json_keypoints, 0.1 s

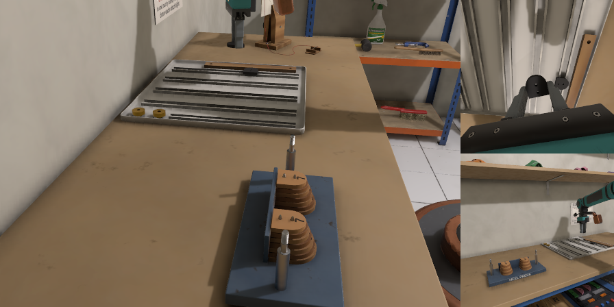R 779 -168 924, 0 -1 -100, 34 -94 0, 40. Camera 589 957 1213, 16 -86 -48, -98 -18 1
{"arm": {"points": [779.7, -167.5, 1043.7, 769.2, -139.9, 923.6, 789.5, -196.4, 923.9]}}

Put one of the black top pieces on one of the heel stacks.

{"arm": {"points": [757.2, -83.6, 1060.2, 739.8, -62.2, 940.3, 773.6, -104.2, 940.1]}}
